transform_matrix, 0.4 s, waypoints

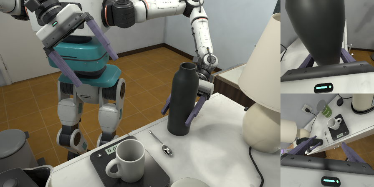R 417 253 279, 13 62 -77, 20 -78 -59, 128. L 342 498 87, 80 -40 -45, -45 -89 0, 85. Camera 887 475 539, -81 -16 -56, -20 98 1
right matrix: 0.972 0.196 0.129 0.417 0.075 -0.780 0.621 0.253 0.223 -0.594 -0.773 0.279; gripper: 0.128
left matrix: 0.405 -0.448 0.797 0.342 -0.201 -0.894 -0.401 0.498 0.892 0.002 -0.452 0.087; gripper: 0.085

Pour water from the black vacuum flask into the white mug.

right matrix: 0.972 0.196 0.130 0.416 0.075 -0.780 0.621 0.253 0.223 -0.594 -0.773 0.280
left matrix: 0.394 -0.409 0.823 0.355 -0.227 -0.911 -0.344 0.506 0.891 -0.051 -0.452 0.107; gripper: 0.075
